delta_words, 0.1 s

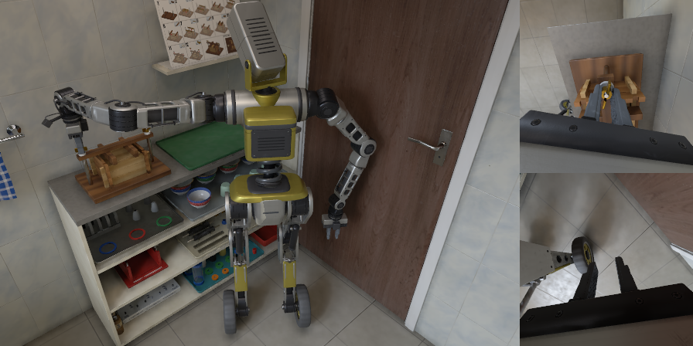R 345 1278 1396, 0 100 0, 100 0 10, 30. L -679 733 1285, 0 100 0, -38 0 93, 16. Base. Camera 1743, 0 55 84, 100 0 0

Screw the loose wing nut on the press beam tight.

R right 0 L right 0 cw 26 close 16 B500500500
